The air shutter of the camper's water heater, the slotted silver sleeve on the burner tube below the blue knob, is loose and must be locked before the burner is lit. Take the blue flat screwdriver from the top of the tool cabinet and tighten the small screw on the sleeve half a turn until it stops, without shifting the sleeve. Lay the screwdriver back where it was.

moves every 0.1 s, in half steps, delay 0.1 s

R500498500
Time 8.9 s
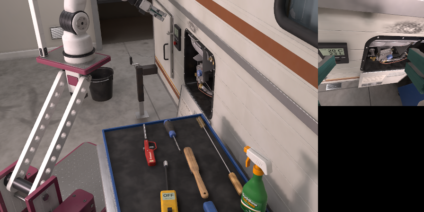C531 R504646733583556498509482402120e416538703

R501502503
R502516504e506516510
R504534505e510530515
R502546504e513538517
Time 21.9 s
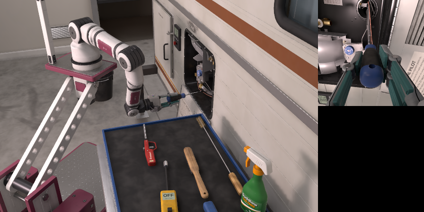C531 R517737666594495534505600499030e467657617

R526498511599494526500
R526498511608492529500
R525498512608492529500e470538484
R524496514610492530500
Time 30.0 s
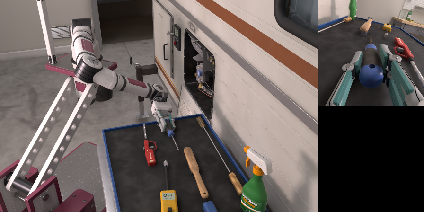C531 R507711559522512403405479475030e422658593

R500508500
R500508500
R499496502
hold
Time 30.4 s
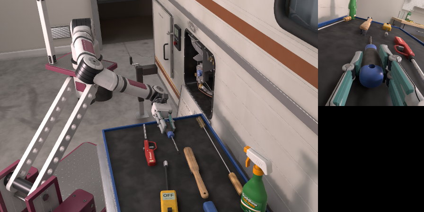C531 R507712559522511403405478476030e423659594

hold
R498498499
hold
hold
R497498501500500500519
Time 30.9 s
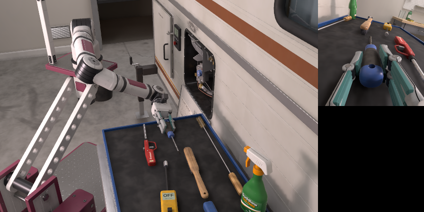C531 R507712559522512403405479475030e423659593

R497496501
R497488505502500501500
R497476510502500501510
R494458518503500502500
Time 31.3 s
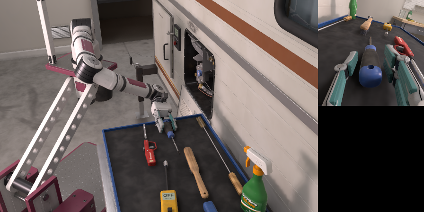C531 R507711560522513403406479475052e422658593

R493442528507500504516
R490424541514500508500
R488412548519500511525
R488416548520498514500
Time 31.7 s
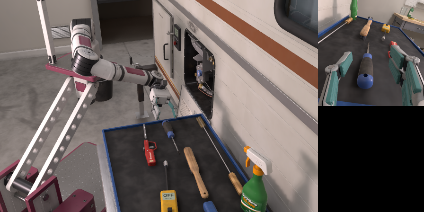C531 R505697567522521405407476473073e420649592

R490426545519498516516
R493444535514498511500e495444504
R496464523509498508500e503448506
R497482510e504466505
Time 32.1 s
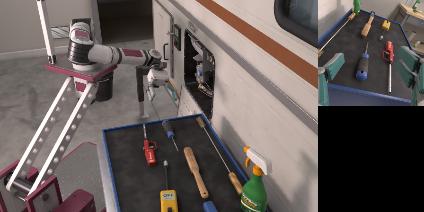C531 R503685575521534408409472469096e417635592

hold
hold
hold
hold
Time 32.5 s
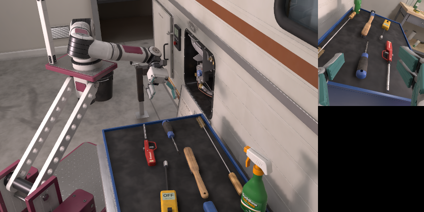C531 R503683577521536409410470468096e418631593

hold
hold
hold
hold
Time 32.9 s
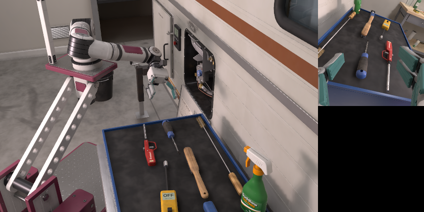C531 R503683577521536409410470468096e418631593

hold
hold
hold
hold
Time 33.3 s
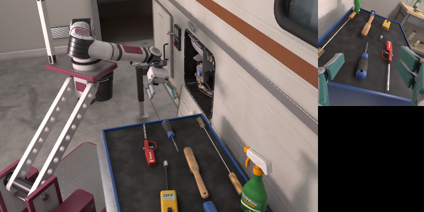C531 R503683577521536409410470468096e418631593

hold
hold
hold
hold
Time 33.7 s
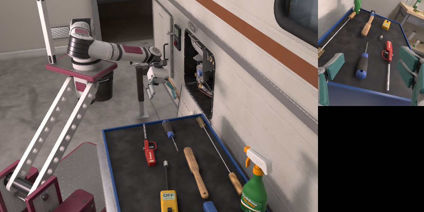C531 R503683577521536409410470468096e418631593

done
